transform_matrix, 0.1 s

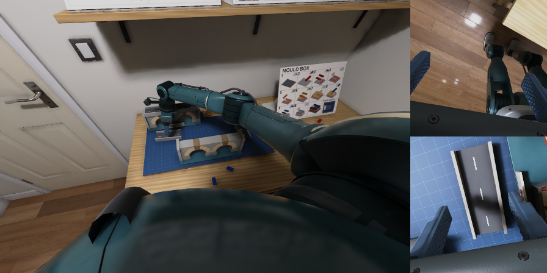R 612 -75 906, 6 19 -98, 95 -32 -1, 69. L 300 301 1193, 0 0 -100, 0 -100 0, 110. Base. Head -26 50. Camera 98 -34 1408, 57 -29 -77, -44 -90 0
right matrix: 0.319 0.946 0.060 0.612 0.926 -0.325 0.190 -0.075 0.199 -0.005 -0.980 0.906; gripper: 0.069
left matrix: 1.000 0.000 0.000 0.300 0.000 -1.000 0.000 0.301 0.000 0.000 -1.000 1.193; gripper: 0.110
base: 0.000 0.000 0.000
head: -0.461 0.876

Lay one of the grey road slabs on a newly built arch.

right matrix: 0.320 0.945 0.068 0.614 0.925 -0.327 0.195 -0.075 0.207 0.001 -0.978 0.896
head: -0.460 0.874
